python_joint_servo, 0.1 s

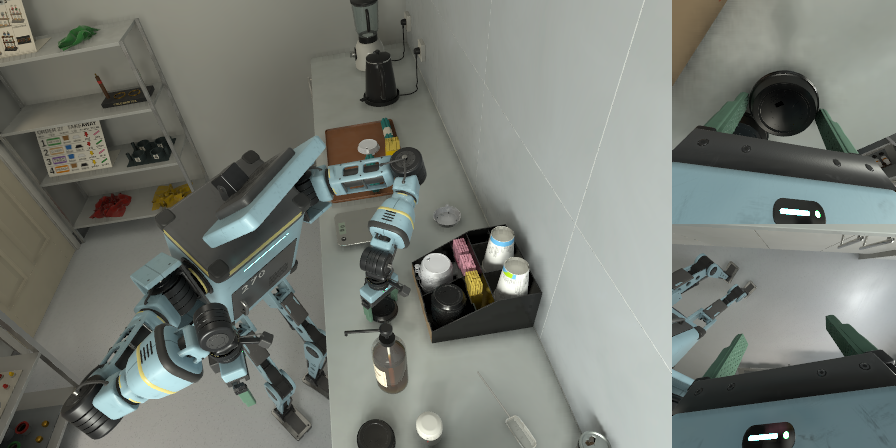R joints 132 60 -77 120 -66 110 4, 379 -279 247, 0 1 -100, 87 -49 -1, 110. L joints 128 40 -113 121 93 -72 71, 410 162 29, 0 -1 -100, -13 -99 1, 94. Torso joints 436. Base. Camera 960 -417 1165, -55 47 -69, 74 65 -15
right.servo_j([2.306, 1.049, -1.344, 2.086, -1.149, 1.915, 0.075])
right.gripper.move(0.110)
left.servo_j([2.235, 0.698, -1.979, 2.114, 1.618, -1.258, 1.236])
left.gripper.move(0.094)
torso.move(0.436)
base.move(0.000, 0.000, 0.000)

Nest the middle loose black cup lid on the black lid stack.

left.servo_j([2.282, 0.719, -1.938, 2.069, 1.698, -1.315, 1.238])
left.gripper.move(0.093)
